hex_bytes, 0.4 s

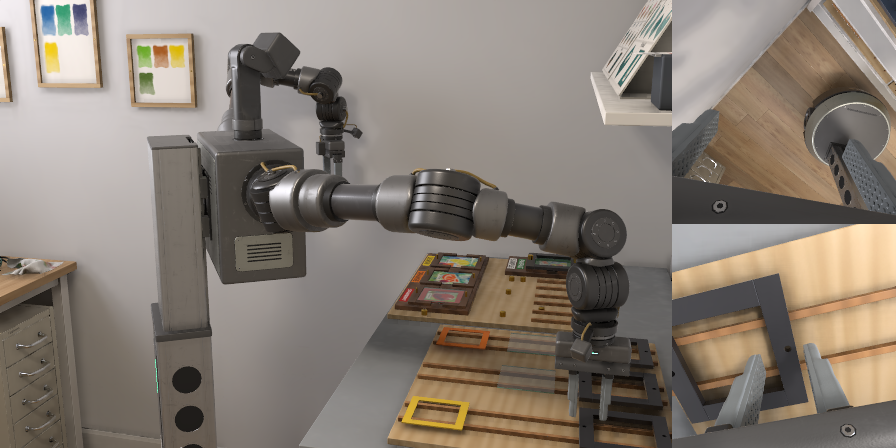R 396 592 1162, 0 100 0, -96 -1 28, 35. L -16 420 2288, 0 100 0, 27 0 -96, 110. Base. Camera 650, 0 23 97, 100 1 0

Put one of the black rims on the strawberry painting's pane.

804802833800800800AE4800800800800800800000800800800
